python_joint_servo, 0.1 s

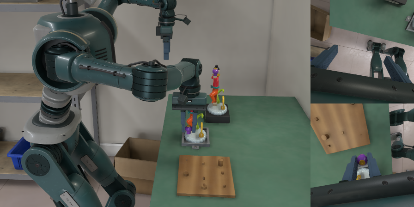R joints 90 33 -99 107 -92 82 -15, 420 -106 113, 0 -1 -100, -100 3 0, 23. L joints -8 109 18 126 -70 86 -140, 325 343 252, 0 0 -100, 0 -100 0, 110. Torso joints 375. Base. Camera 413 -1366 702, -8 93 -37, 100 8 -1
right.servo_j([1.574, 0.585, -1.732, 1.871, -1.614, 1.425, -0.254])
right.gripper.move(0.023)
left.servo_j([-0.133, 1.895, 0.306, 2.206, -1.215, 1.509, -2.446])
left.gripper.move(0.110)
torso.move(0.375)
base.move(0.000, 0.000, 0.000)

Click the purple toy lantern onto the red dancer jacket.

right.servo_j([1.626, 0.476, -1.685, 1.814, -1.544, 1.479, -0.218])
right.gripper.move(0.000)
left.servo_j([-0.136, 1.890, 0.300, 2.210, -1.224, 1.504, -2.444])
torso.move(0.378)
